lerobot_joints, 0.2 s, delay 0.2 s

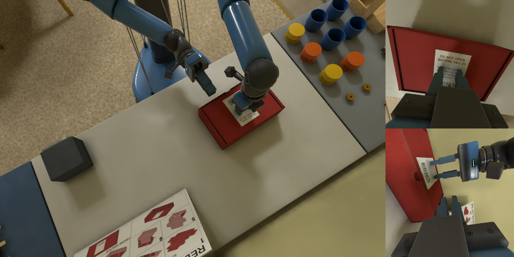R joints -46 -2 79 74 32 -159, 521 71 132, 96 26 -6, 6 1 100, 12. L joints -6 28 68 0 -97 20, 603 161 96, 0 0 -100, 25 -97 0, 30. Torso joints 756. Base. Camera 805 -66 804, -26 6 -96, 32 95 -3
{"right_j1.pos": -45.5, "right_j2.pos": -2.4, "right_j3.pos": 78.6, "right_j4.pos": 73.7, "right_j5.pos": 31.9, "right_j6.pos": -158.7, "right_grip.pos": 13, "left_j1.pos": -5.9, "left_j2.pos": 28.4, "left_j3.pos": 68.4, "left_j4.pos": 0.2, "left_j5.pos": -96.6, "left_j6.pos": 20.3, "left_grip.pos": 32, "t1.pos": 756.1, "forward.pos": 0.0, "left.pos": 0.0, "turn_left.pos": 0.0}

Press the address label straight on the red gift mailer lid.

{"right_j1.pos": -45.2, "right_j2.pos": -2.4, "right_j3.pos": 78.7, "right_j4.pos": 73.5, "right_j5.pos": 31.7, "right_j6.pos": -158.6, "right_grip.pos": 13, "left_j1.pos": -6.0, "left_j2.pos": 27.6, "left_j3.pos": 68.5, "left_j4.pos": 0.2, "left_j5.pos": -96.1, "left_j6.pos": 20.4, "left_grip.pos": 32, "t1.pos": 756.1, "forward.pos": -0.3, "left.pos": -0.1, "turn_left.pos": 0.0}
